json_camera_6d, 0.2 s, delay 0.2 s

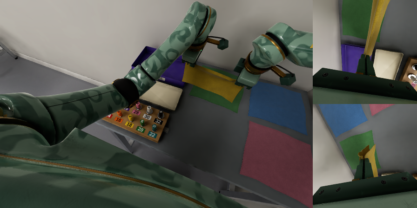R 316 -85 504, 20 25 95, -49 86 -12, 3. L 154 -171 558, 19 25 95, -49 86 -13, 2. Base. Camera 578, 0 -52 -86
{"right": {"position": [0.316, -0.085, 0.504], "rotation": [0.850, 0.439, -0.293, -0.488, 0.864, -0.122], "gripper": 0.003}, "left": {"position": [0.154, -0.171, 0.558], "rotation": [0.852, 0.437, -0.289, -0.488, 0.863, -0.131], "gripper": 0.002}, "base": [0.000, 0.000, 0.000]}

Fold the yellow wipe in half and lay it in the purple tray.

{"right": {"position": [0.317, -0.127, 0.525], "rotation": [0.828, 0.472, -0.304, -0.498, 0.867, -0.011], "gripper": 0.000}, "left": {"position": [0.157, -0.219, 0.583], "rotation": [0.833, 0.469, -0.296, -0.496, 0.868, -0.022], "gripper": 0.000}, "base": [0.000, 0.000, 0.000]}
